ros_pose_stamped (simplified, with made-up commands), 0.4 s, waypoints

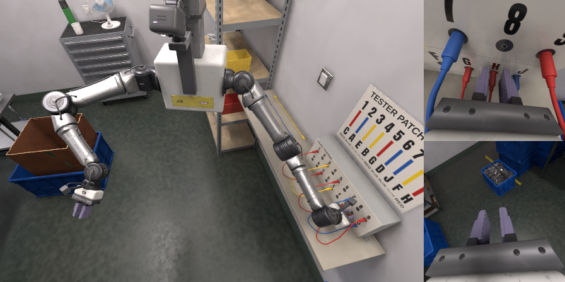R 630 -367 218, 86 -18 -47, -20 -98 0, 21. L 454 755 68, -31 82 -48, 94 35 0, 21. Base. Camera 843 208 1004, -63 -10 -77, -12 99 -3
right_pose: {position: {x: 0.6301, y: -0.3672, z: 0.2181}, orientation: {x: 0.853, y: -0.089, z: 0.512, w: 0.051}}
right_gripper: {position: 0.0207}
left_pose: {position: {x: 0.4537, y: 0.7547, z: 0.0678}, orientation: {x: -0.490, y: -0.707, z: -0.290, w: 0.419}}
left_gripper: {position: 0.0207}
base: {forward: 0.0000, left: 0.0000, turn_left: 0.000}

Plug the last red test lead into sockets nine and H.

right_pose: {position: {x: 0.6049, y: -0.3334, z: 0.2110}, orientation: {x: 0.853, y: -0.089, z: 0.512, w: 0.051}}
left_pose: {position: {x: 0.4645, y: 0.7211, z: 0.1443}, orientation: {x: -0.497, y: -0.701, z: -0.296, w: 0.418}}
base: {forward: 0.0000, left: -0.0001, turn_left: 0.000}
